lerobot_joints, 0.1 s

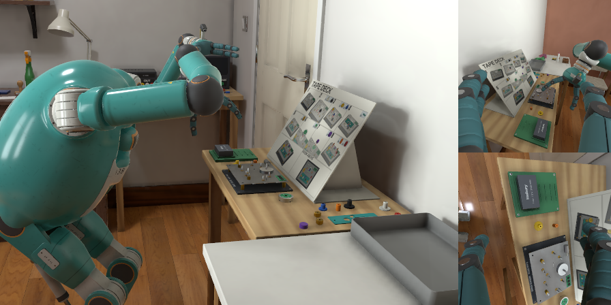R joints 125 39 -60 121 -99 88 -84, 408 92 142, 32 34 -88, 90 17 40, 126, tips 0 -75 145, 12 74 146, -12 74 147. L joints 20 66 67 121 -49 69 -110, 384 331 334, 56 -82 -7, -83 -56 0, 126, tips 0 75 145, 12 -74 147, -12 -74 147. Torso joints 332. Base. Camera 559 -1423 497, -7 96 -28, 100 8 2
{"right_j1.pos": 125.2, "right_j2.pos": 38.7, "right_j3.pos": -60.4, "right_j4.pos": 120.6, "right_j5.pos": -99.3, "right_j6.pos": 88.1, "right_j7.pos": -84.1, "right_grip.pos": 100, "right_thumb_x.pos": 0.0, "right_thumb_y.pos": -75.0, "right_thumb_z.pos": 145.1, "right_index_x.pos": 11.5, "right_index_y.pos": 73.9, "right_index_z.pos": 146.2, "right_middle_x.pos": -11.5, "right_middle_y.pos": 74.2, "right_middle_z.pos": 146.8, "left_j1.pos": 20.1, "left_j2.pos": 66.3, "left_j3.pos": 67.1, "left_j4.pos": 120.6, "left_j5.pos": -48.8, "left_j6.pos": 69.1, "left_j7.pos": -110.3, "left_grip.pos": 100, "left_thumb_x.pos": 0.0, "left_thumb_y.pos": 75.2, "left_thumb_z.pos": 145.4, "left_index_x.pos": 11.5, "left_index_y.pos": -74.1, "left_index_z.pos": 146.5, "left_middle_x.pos": -11.5, "left_middle_y.pos": -74.1, "left_middle_z.pos": 146.5, "t1.pos": 331.8, "forward.pos": 0.0, "left.pos": 0.0, "turn_left.pos": 0.0}

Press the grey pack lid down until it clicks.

{"done": true}
